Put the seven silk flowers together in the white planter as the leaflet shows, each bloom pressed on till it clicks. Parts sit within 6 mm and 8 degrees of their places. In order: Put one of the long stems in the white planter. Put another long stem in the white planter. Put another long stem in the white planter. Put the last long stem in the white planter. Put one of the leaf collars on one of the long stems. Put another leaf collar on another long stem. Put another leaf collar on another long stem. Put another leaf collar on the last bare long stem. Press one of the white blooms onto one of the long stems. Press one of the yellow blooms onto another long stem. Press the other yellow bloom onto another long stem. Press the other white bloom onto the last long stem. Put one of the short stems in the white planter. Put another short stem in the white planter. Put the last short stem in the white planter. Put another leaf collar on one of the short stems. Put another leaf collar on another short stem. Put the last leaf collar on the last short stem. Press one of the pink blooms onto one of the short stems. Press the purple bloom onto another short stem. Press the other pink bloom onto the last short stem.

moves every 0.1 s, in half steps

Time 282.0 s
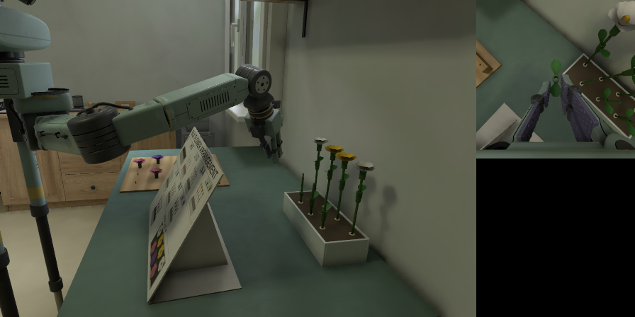C518 R527572465528586542583500444018e433544398

R508496488498496499500
R504498495498498499500
hold
hold
hold
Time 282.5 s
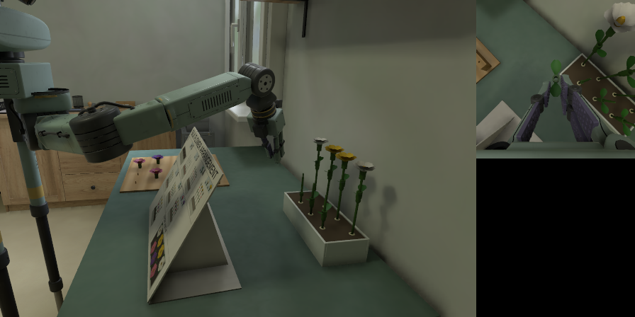C518 R527572464528587541583500445018e433543398

Re496490499
Re490462499
Re484444499
Re482438502
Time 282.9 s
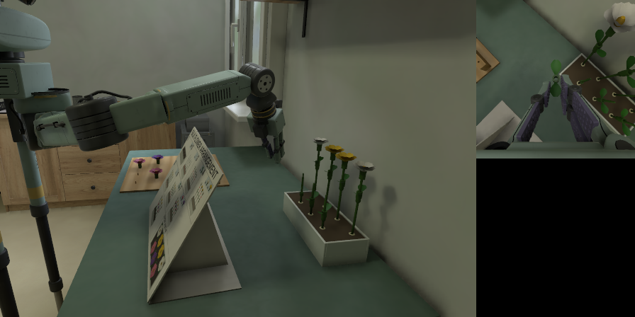C518 R528572464528587541583499445018e431536398

Re484436509
Re485436514
Re486438516
Re489454513
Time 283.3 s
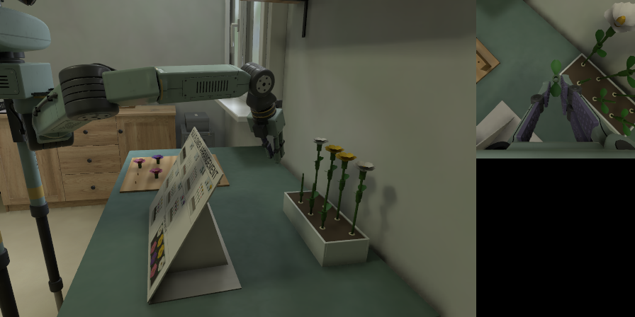C518 R528572464528587541583500445018e428523401

hold
hold
R503500499
R508500494
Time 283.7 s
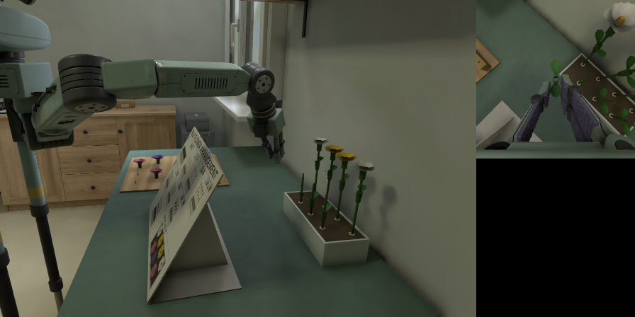C518 R528572464528587541583500445018e428520402

R519504488502500501500e514522503
R539506478e527540507
R555508470
R560510468500502500500
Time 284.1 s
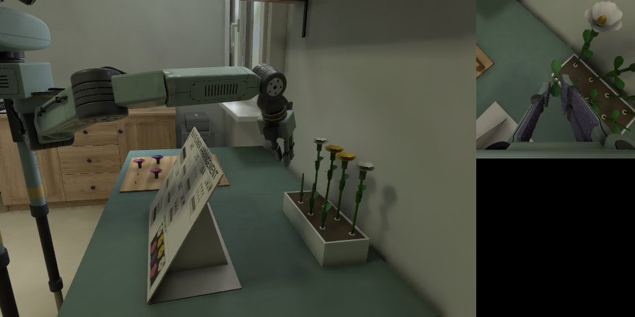C518 R536573459527587542583501445018e433527404

R555510468
R543508475
R527510484
R511512493
